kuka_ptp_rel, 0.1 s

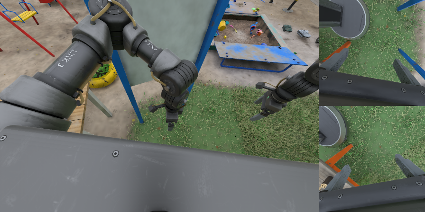R joints 108 66 -123 110 -72 1 -111, 428 -471 267, 0 0 -100, 90 -44 0, 110. L joints 98 -9 -106 119 -71 -1 130, 329 -20 267, 0 -1 -100, 100 7 0, 110. Torso joints 839. Base. Camera 113 9 777, 48 6 -88, 12 -99 0

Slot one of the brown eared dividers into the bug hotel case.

R: PTP_REL {A1 0.09, A2 0.14, A3 0.01, A4 0.23, A5 -0.07, A6 -0.08, A7 0.08}
L: PTP_REL {A1 0.04, A2 -0.07, A3 0.04, A4 0.18, A5 -0.04, A6 -0.06, A7 0.25}
SET_base({forward 15.0, left -0.2, turn_left -2.01})
